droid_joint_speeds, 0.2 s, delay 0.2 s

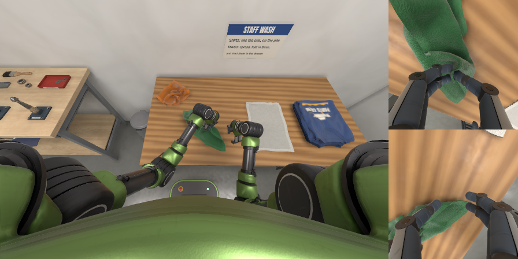R joints 9 -13 124 19 -76 151, 430 -239 907, 0 0 -100, -93 -37 0, 46, tips 0 -32 146, 12 31 147, -12 31 146. L joints -34 14 91 20 -71 149, 502 -105 899, 0 0 -100, 44 -90 0, 0, tips 0 8 142, 12 -10 145, -12 -9 145. Torso joints 678. Base. Head 0 63. Camera 96 -1 1663, 45 0 -89, 0 -100 0

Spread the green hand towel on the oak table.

[-0.25, -0.13, 0.03, -0.25, 0.18, 0.36, 0.64, 0.000, 0.000, 0.000, 0.000, 0.000, 0.000, 0.000, 0.000, 0.000, 0.04, 0.08, -0.10, 0.03, 0.01, -0.05, 1.00, 0.000, 0.000, 0.000, 0.000, 0.000, 0.000, 0.000, 0.000, 0.000, 0.000, 0.000, 0.000, 0.00, 0.00, 0.00]
